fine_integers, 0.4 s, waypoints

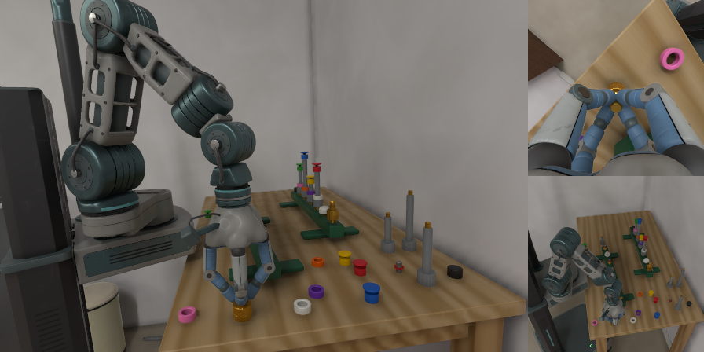R 140 -371 871, 0 0 -100, 40 92 0, 9, tips 0 -13 157, 14 0 157, 0 15 157, -15 0 157. Base. Camera -64 -806 1150, 52 84 -16, 85 -53 -6
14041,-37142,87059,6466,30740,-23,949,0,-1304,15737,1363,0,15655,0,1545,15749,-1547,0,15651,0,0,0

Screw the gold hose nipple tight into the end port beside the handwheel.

14327,-36749,88352,6198,30794,-22,0,0,504,14665,-1030,0,14093,0,-1240,14061,855,0,14151,3,0,2
